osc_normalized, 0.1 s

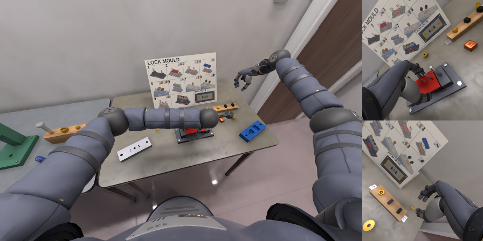R 699 -392 143, 0 0 -100, 91 41 0, 25, tips 15 26 124, 24 65 125, 6 67 125, -10 40 66, -21 39 60. L 497 -110 53, 1 3 -100, -99 -17 -2, 50, tips 16 -12 124, 24 -77 125, 6 -77 125, -10 -43 56, -22 -41 51. Camera 127 -6 564, 63 -5 -77, -7 -100 0

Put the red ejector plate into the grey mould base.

[0.000, 0.000, 0.000, 0.000, 0.000, 0.000, 0.63, 0.000, 0.000, 0.000, 0.000, 0.000, 0.000, 0.000, 0.000, 0.000, 0.000, 0.000, 0.000, 0.000, 0.000, 0.000, 0.000, -0.004, -0.016, 0.006, -0.018, 0.000, 0.26, 0.000, 0.000, 0.000, 0.000, 0.000, 0.000, 0.000, 0.000, 0.000, 0.000, 0.000, 0.000, 0.000, 0.000, 0.000]
